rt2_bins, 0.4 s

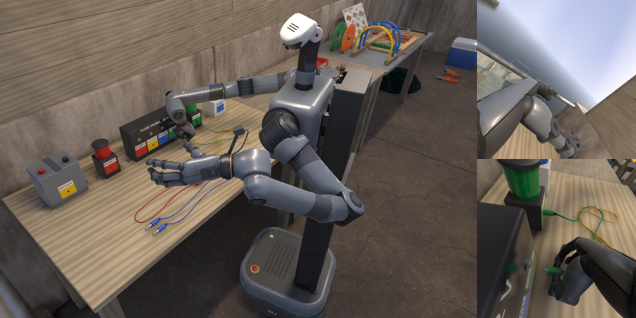R 618 -5 34, 47 13 -87, -51 -77 -39, 3, tips 18 32 107, 25 57 109, 6 45 63, -14 43 57. L 244 509 408, 97 -21 -10, -21 -98 -1, 96, tips 17 13 122, 29 -106 123, 6 -107 125, -18 -107 121. Base. Camera -196 1008 898, 35 -71 -61, -90 -44 0

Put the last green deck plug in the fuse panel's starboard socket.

0 141 125 129 127 127 130 255 128 128 128 128 128 128 128 128 128 128 128 128 128 128 128 128 128 128 0 128 128 128 128 128 128 128 128 128 128 128 128 128 128 128
